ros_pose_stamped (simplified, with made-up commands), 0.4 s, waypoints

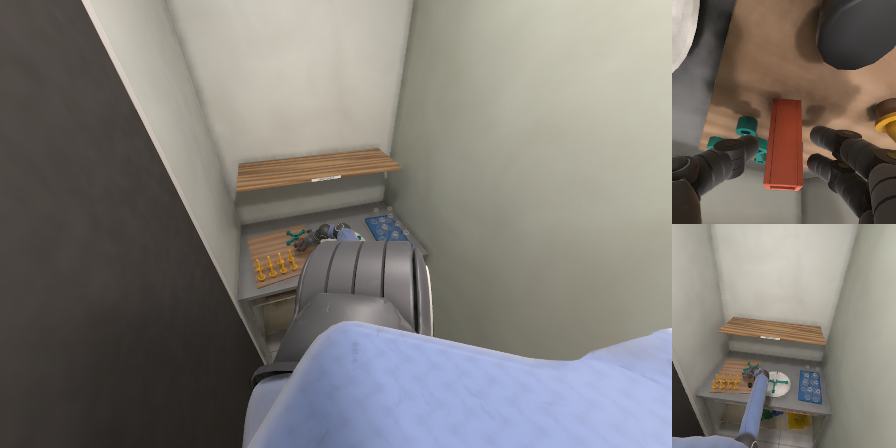R 482 -998 846, 63 -30 -71, 43 90 0, 49, tips 0 -37 176, 15 35 178, -15 35 178. Base. Head -77 38. Camera 71 -95 1759, 18 -76 -62, -97 -23 0
pose: {position: {x: 0.4816, y: -0.9975, z: 0.8457}, orientation: {x: 0.201, y: 0.904, z: -0.084, w: 0.368}}
gripper: {position: 0.0491}
thumb: {thumb_x: 0.0000, thumb_y: -0.0366, thumb_z: 0.1765}
index: {index_x: 0.0152, index_y: 0.0351, index_z: 0.1778}
middle: {middle_x: -0.0152, middle_y: 0.0351, middle_z: 0.1780}
base: {forward: 0.0000, left: 0.0000, turn_left: 0.000}
head: {pan: -1.343, tilt: 0.663}

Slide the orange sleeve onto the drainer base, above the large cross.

pose: {position: {x: 0.4822, y: -0.9975, z: 0.8446}, orientation: {x: 0.203, y: 0.905, z: -0.080, w: 0.366}}
gripper: {position: 0.0336}
thumb: {thumb_x: 0.0000, thumb_y: -0.0279, thumb_z: 0.1764}
index: {index_x: 0.0152, index_y: 0.0279, index_z: 0.1778}
middle: {middle_x: -0.0152, middle_y: 0.0266, middle_z: 0.1780}
head: {pan: -1.342, tilt: 0.663}
